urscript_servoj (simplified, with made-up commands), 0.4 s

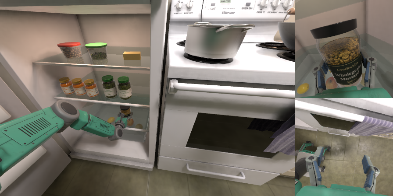R joints 158 60 64 121 -63 -95 51, 369 -333 956, 34 -4 -94, 8 -99 8, 99. L joints 68 30 46 65 -29 66 152, 688 380 428, 99 15 -8, 15 -99 0, 80. Torso joints 20. Base. Head 17 36. Camera 125 25 1040, 77 24 -58, 30 -96 0
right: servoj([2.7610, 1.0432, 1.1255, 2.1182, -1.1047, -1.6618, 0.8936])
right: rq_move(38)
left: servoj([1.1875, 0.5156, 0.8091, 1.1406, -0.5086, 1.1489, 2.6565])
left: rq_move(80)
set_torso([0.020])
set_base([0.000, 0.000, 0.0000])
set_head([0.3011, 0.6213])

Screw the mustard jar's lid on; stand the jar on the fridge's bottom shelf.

left: servoj([1.1934, 0.5222, 0.8082, 1.1539, -0.5097, 1.1516, 2.6558])
left: rq_move(98)
set_base([0.000, 0.000, -0.0001])
set_head([0.3036, 0.6184])
